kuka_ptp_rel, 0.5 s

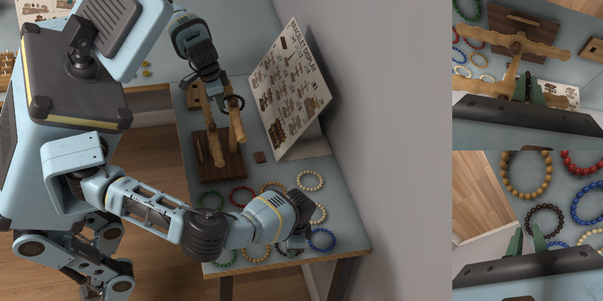R joints 118 52 -115 78 -83 68 -140, 560 -408 31, 0 0 -100, 27 96 0, 20. L joints 117 24 -83 108 -100 94 -103, 490 52 203, 25 -3 -97, 11 99 -1, 10. Torso joints 417. Base. Camera 92 -1253 1481, 21 64 -74, 96 -29 1

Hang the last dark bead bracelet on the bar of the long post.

R: PTP_REL {A1 -1.78, A2 -0.69, A3 0.06, A4 -1.36, A5 -0.22, A6 -1.46, A7 -0.95}
L: PTP_REL {A1 -0.02, A2 -0.01, A3 -0.02, A4 0.06, A5 -0.03, A6 -0.02, A7 0.07}
L: GRIP(0.0)
